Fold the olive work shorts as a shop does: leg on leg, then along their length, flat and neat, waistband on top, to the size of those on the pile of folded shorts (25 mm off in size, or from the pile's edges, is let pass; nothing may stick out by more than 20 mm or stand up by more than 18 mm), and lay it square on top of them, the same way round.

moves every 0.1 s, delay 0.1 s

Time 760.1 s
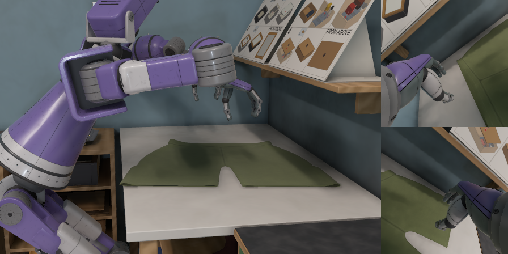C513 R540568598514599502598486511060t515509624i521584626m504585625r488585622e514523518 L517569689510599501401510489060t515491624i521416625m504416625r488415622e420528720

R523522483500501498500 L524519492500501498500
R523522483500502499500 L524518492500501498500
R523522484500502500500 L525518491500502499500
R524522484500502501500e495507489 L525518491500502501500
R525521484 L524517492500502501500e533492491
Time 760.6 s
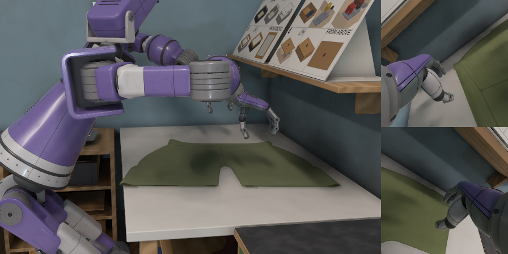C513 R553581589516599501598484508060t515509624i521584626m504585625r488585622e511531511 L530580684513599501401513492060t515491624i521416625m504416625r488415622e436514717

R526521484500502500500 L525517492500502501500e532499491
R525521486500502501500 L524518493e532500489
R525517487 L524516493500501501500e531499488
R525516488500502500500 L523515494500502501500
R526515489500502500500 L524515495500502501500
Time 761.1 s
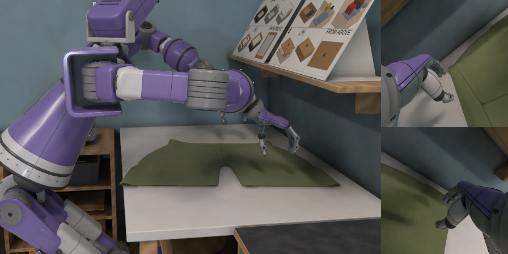C513 R567592581514599501599486505060t515509624i521584626m504585625r488585622e510536508 L543589680509600501401510495060t515491624i521416625m504416625r488415622e454511711

R525513491500501501500 L523513496500501501500
R525511491500501501500 L523512496500501501500
R525508493500501502500 L522510497500501502500
R525507494500501503500 L522508498500501502500e521506487
R524506495500500503500 L521507498500500502500e516512492
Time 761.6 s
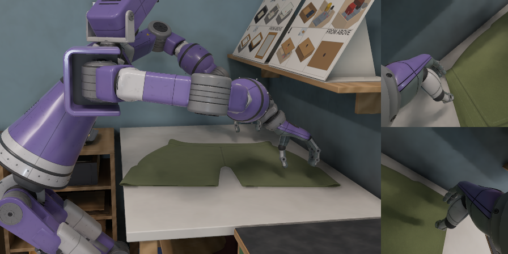C513 R581599575512599500599488503060t515509624i521584626m504585625r488585622e511539511 L556597677506600501400506497060t515491624i521416625m504416625r488415622e469512703

R523506496500500503500 L520507498499500502500e515515493
R522505497500500503500 L519506499500500502500e514515493
R520504497500500503500 L517505500500500502500e512515494
R520502498 L517504499500500501500e512516494
R516503498500500501500 L514504500500500501500e510513494
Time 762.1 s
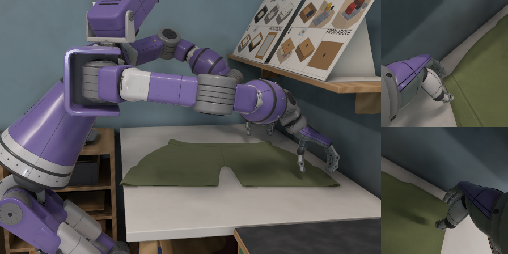C513 R593602573505600500600495503060t515509624i521584626m504585625r488585622e515540519 L566600676501600500400501498060t515491624i521416625m504416625r488415622e477520698

R510501499 L508502500500500501500
R503500500 L502500500
hold
L500500500
hold
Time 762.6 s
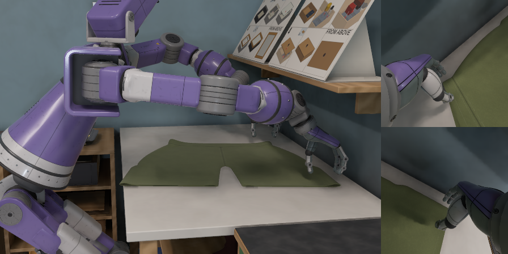C513 R598602573504600500600496503060t515509624i521584626m504585625r488585622e516541522 L570601676500600500400500498060t515491624i521416625m504416625r488415622e480523696

hold
hold
R500500499
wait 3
R500502500500500501500 L500502500
R501504500 L500504500e499505502
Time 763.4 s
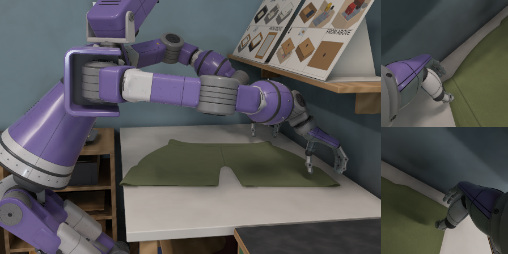C513 R598602572504600500600496503060t515509624i521584626m504585625r488585622e516541522 L570601676500600500400500498060t515491624i521416625m504416625r488415622e480523696

R502505500 L500505500e499510504
R502505500500500501500 L500506501
R502506500 L500507500
R502505500 L500507499
R502506500500500501500 L500508499
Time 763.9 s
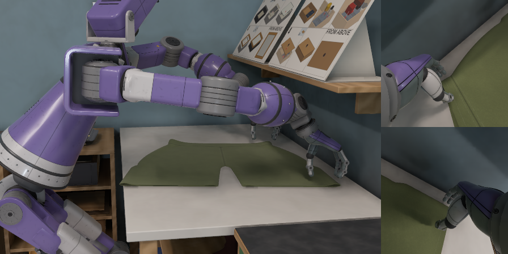C513 R598605572502600500600498503060t515509624i521584626m504585625r488585622e516542523 L570604676500600500400500498060t515491624i521416625m504416625r488415622e480526697

R502506500 L500507500
R502505500500500501500 L500507500
R502505500 L500506500
R502505500 L500505500
R501504500 L500504500
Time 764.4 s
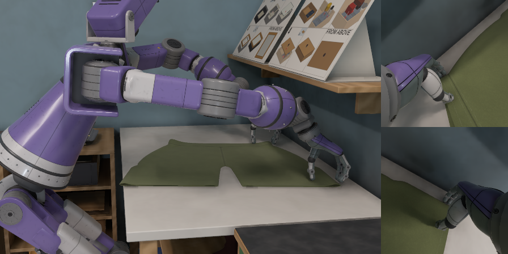C513 R599608572500600500600500503060t515509624i521584626m504585625r488585622e517543525 L570608676500600500400500498060t515491624i521416625m504416625r488415622e481528697

R501502500
L500501500
hold
hold
R499501500t500504500i500498500m500497500r500497500 L499502500t500497500i500503500m500503500r500503500
R498502500t500506500i500496500m500495500r500495500 L498503500t500495500i500505500m500505500r500505500
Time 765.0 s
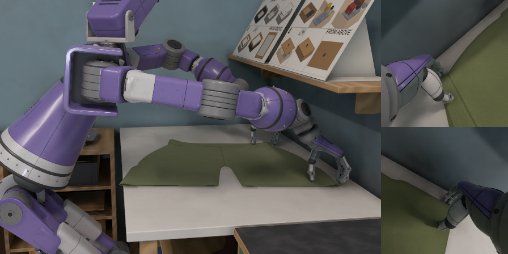C513 R600609572500600500600500503061t515509624i521584626m504585625r488585622e517544526 L570609676500600500400500498059t515491624i521416625m504416625r488415622e481529696

R497502500t500506500i500496500m500495500r500495500 L497502500t500495500i500505500m500505500r500505500
R497502499t500505500i500495500m500495500r500495500 L497502501t500495500i500505500m500505500r500505500
R498502499t500505500i500495500m500495500r500495500 L498502501t501496500i500505500m500505500r500505500
R498502500i500495500m500495500r500495500 L498502500t500496500i500505500m500505500r500505500
R498502500t500504500i500494500m500495500r500495500 L497502500t500496500i500505500m500505500r500505500
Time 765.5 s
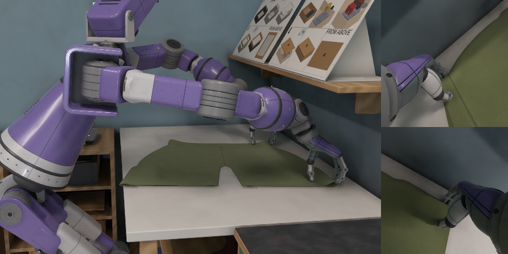C513 R598609572500600500600500503048t515514624i521577626m504577625r488577622e516544525 L569609676500600500400500498047t515485624i521424625m504423626r488423622e480528697

R498502499t500504500i500494500m500495500r500495500 L497502500t500496500i500505500m500505500r500505500
R497502499t500504500i500494500m500495500r500495500 L497502501t501496500i500505500m500505500r500505500
R497502500t500504500i500494500m500495500r500495500 L497502501t501496500i500505500m500506500r500505500
R498502500t500504500i500494500m500495500r500495500 Lt500496500i500506500m500506500r500505500
R498502499t500504501i500494500m500495500r500495500 L498502500t500496500i500506500m500506500r500505500
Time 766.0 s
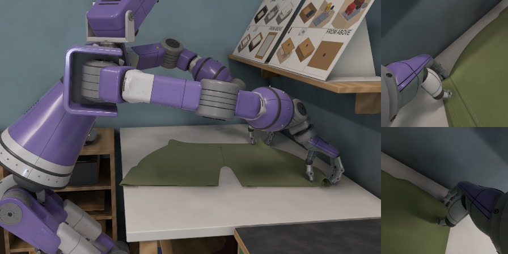C513 R597609572500600500600500503034t515520624i521568626m504569625r488569622e516544523 L567609676500600500400500498034t515480624i521431626m504431626r488431622e479528698

R497502499t500504500i500493499m500495500r500495500 L497502500t500496500i500506500m500506500r500505500
R497502499t500504500i500493499m500495500r500495500 L497502501t501495500i500506499m500506499r500505500
R498502500500500501500t500505500i500494500m500495500r500495500 L497502501t501496500i500506499m500506499r500505500
R498502500i500496500m500495500r500495500 L497502501t500496500i500506500m500506500r500505500
R497502500t500505500i500495500m500495500r500495500 L497502500t500496500r500505500
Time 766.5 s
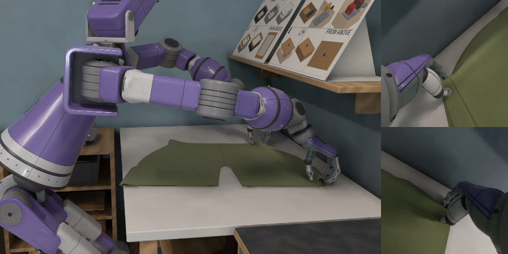C513 R595609572499600500600501503020t515525624i521560626m504561625r488562622e516543522 L565609676500600500400500498019t515474624i521439625m504440625r488439622e478527699

R497502499t500506500i500494500m500495500r500495500 L497502500t500496500i500505500m500505500r500505500
R498502499t500506500m500495500r500494500 L497503500t500495500i500506499m500506499r500505500
R498502500t500505500i500494500m500495500r500494500 L497502501i500506500m500506500r500505500
R498502500t500506500i500494499m500495500r500494500 L497502501t501495500i500505500m500505500r500505500
R498502499t500506500i500493499m500495500r500494500 Lt500495501i500506500m500505500r500505500
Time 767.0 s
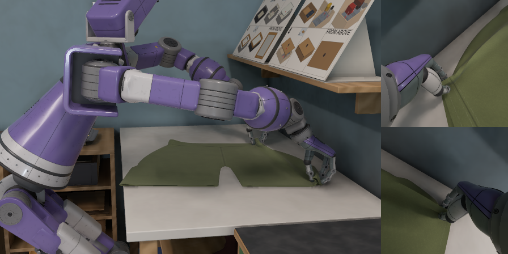C513 R594609572500600500600500503007t515532625i521553626m504554626r488553622e515543521 L564609675500600500400500498007t515468624i521446626m504447626r488446622e477527700

R498502499t499507500m500494500r500495500 L498503501t500495500i500507498m500506499r500506500
Rt499508499m500494499 Lt500493500
Rt500511497i499494498m500496498 Lt501488496i499507497m500505497
Rt502529489i498484493m501491495 Lt504469488i498515493m501510494
Rt505543478i496475487m501487492 Lt506455477i496524487m501515491
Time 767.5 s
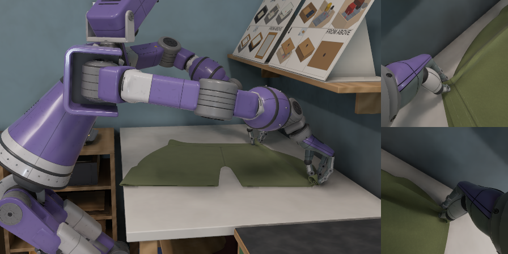C513 R593609572500600500600500503001t516534626i521550626m504550626r488547622e515543521 L564609675500600500400500498003t514468625i521451625m504449627r488453622e477527700

Rt506547473i497472484m501485491 Lt507452473i497526485m502517491
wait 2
Lt507454474
hold
L500503502
R498499500500500499500 L499501502500500500500
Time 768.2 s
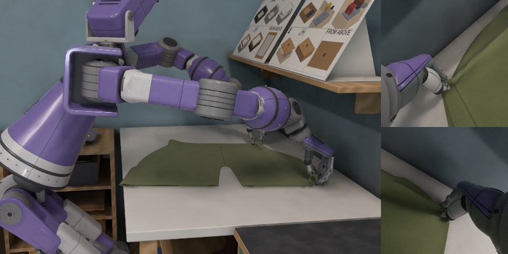C513 R593609572500600500600500503000t516536625i521550626m505551626r488547622e515543521 L564609675500600500400500498000t515465625i521450625m503450627r488453622e477527700

R496495500500500498500 L499497501500500499500
R495491500500500498500 L498494501500500498500
R494488500500501497500 L498491500500500498500
R493485501500500497500 L498489500500500497500
R492485501500500497500 L498489500501500497500
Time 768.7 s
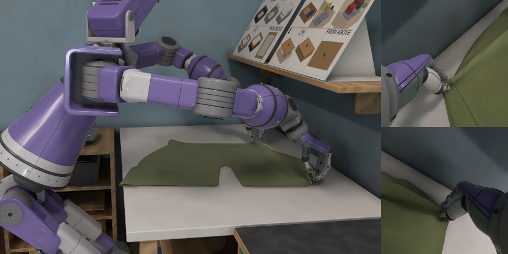C513 R591605572503600500600497502000t516536625i521550626m505551626r488547622e514541517 L563606675502600500400502498000t515465625i521450625m503450627r488453622e475526702

R491484501500500497500 L498489500501500497500
R490483501500500497500 L497489500500500497500
R489482500500500497500 L497490500500500497500
R488483501500500497500 L497490500500500497500
R488482501500500497500 L496491500500500497500
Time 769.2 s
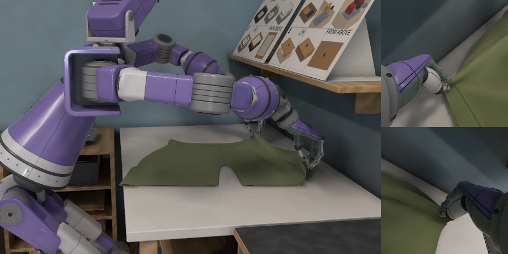C513 R586596573510600500600490502000t516536625i521550626m505551626r488547622e512538512 L562600675508600501400508498000t515465625i521450626m503450627r488453622e471523704

R487481501500500497500 L496491500500500496500
R487481500500500497500 L495491500500500496500
R487481501500500497500 L495491500500500497500
R486481501500500497500 L495492500500500497500
R486481501500500497500 L495492500500500496500
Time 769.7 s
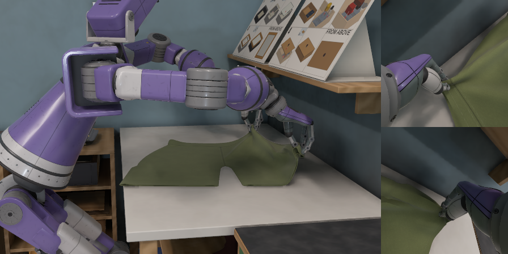C513 R579586573516599500599484502000t516536625i521551626m505551627r488547622e509534507 L560595675515599501401515498000t515465625i521450626m503450627r488453622e467523707

R487482500500500497500 L495493500500500496500
R486483501500500497500 L495494500500500497500
R487484500500500498500 L495495500500500497500
R488484500500500498500 L495495500500500497500
R488485501500500498500 L495496500500500498500
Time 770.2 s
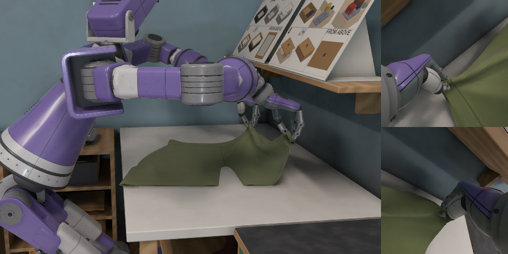C513 R572576573522598500598478502000t516536625i521551626m505551627r488547622e506531503 L557591675522598501402522498000t515465625i521450626m503450627r488453622e462524710

R489487501500500498500 L495497500500500498500
R490489500500500498500 L496498500500500498500
R492491500 L497499500500500498500
R495494500 L498499500
hold
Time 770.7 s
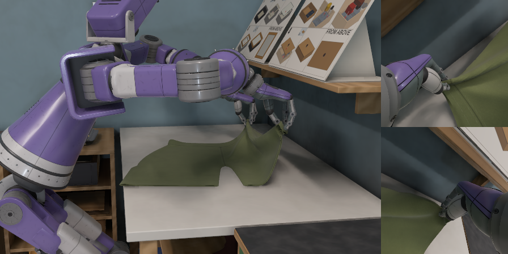C513 R566569574525597501597475502000t516536625i521551626m505551627r488547622e504529501 L555590675526597501403526498000t515465625i521450626m502450627r488453622e459525712

L500500500
hold
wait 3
R500499501500500499500
hold
R500500500
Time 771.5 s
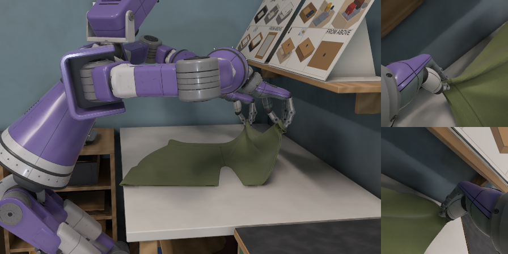C513 R566569574526597501597474502000t516536625i521551626m505551627r488547622e504528501 L555590675526597501403526498000t515465625i521450626m502450627r488453622e458525712

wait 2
R497497500 L498499500
R494493501 L496497500
R492490501 L495496500500500499500
R490490501500500499500 L494496500
R489489501 L493495500500500499500
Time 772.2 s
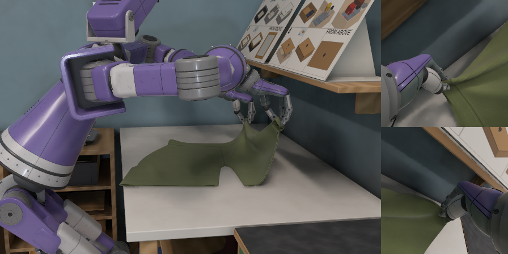C513 R564566574526597501597474502000t516536625i521551626m505551627r488547622e504527501 L553589675526596501404526498000t515465625i521450626m502450627r488453622e457525713

R489488501 L493494500
R488487502500500499500 L493494500500500499500
R488488502 L493495500500500499500
R489489501500500499500 L494495500
R491489501 L494495500500500499500
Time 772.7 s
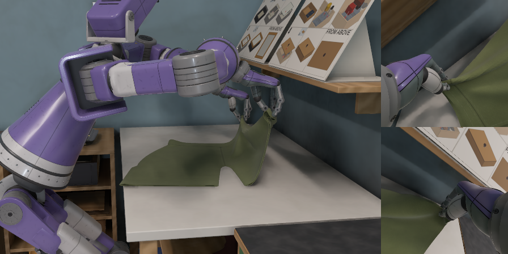C513 R558560575528596501596472502000t516536625i521551626m505551627r488547622e503525500 L550586675528596501404528498000t515465625i521450626m502450627r488453622e453525715

R492491501 L495496500
R493493501i496471484 L496497500
R496496501
L499500500
R500500500
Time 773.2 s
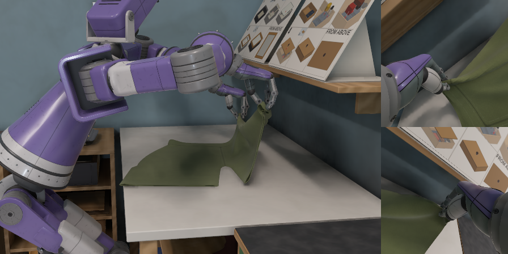C513 R554555576529596501596471502000t516536625i522551626m505551627r488547622e503523500 L547584675529596501404529498000t515465625i521450626m502450627r488453622e450525716

hold
B499500500
B493501500
R499499500500500499500 B484503500
R497498500 B479504500
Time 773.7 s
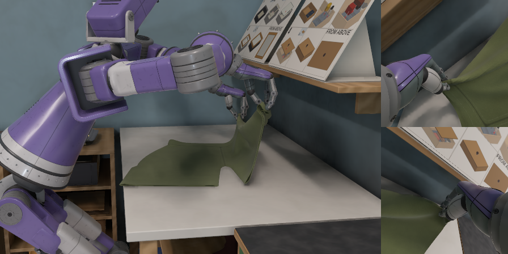C513 R553556576528596501596472502000t516536625i522551626m505551627r488547622e501523500 L547585675529596501404529498000t515465625i521450626m502450627r488453622e449525716

B484503500
hold
B500500500
B500500500
B498500500
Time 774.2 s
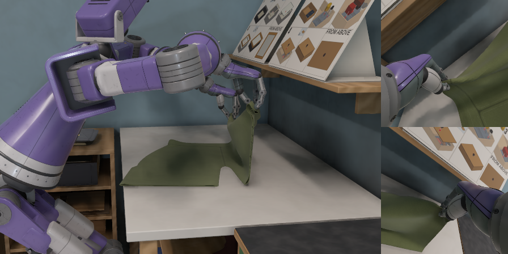C513 R546556576529596501596471502000t516536625i522551626m505551627r488547622e495523500 L540584675529596501404529498000t515465625i521450626m502450627r488453622e443525716

B496500500
B496501500
B495501500
B494501500
B494501500
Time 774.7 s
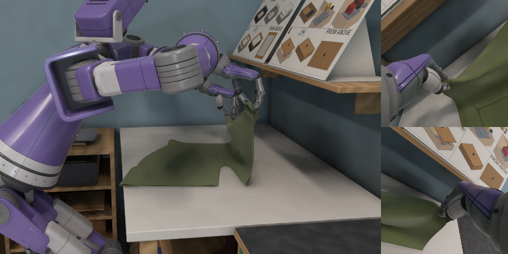C513 R544555576529596501596471502000t516536625i522551626m505551627r488547622e493523500 L538584675529596501404529498000t515465625i521450626m502450627r488453622e441525716

B493501500
B493501500
B492502500
B491502500
B491502500
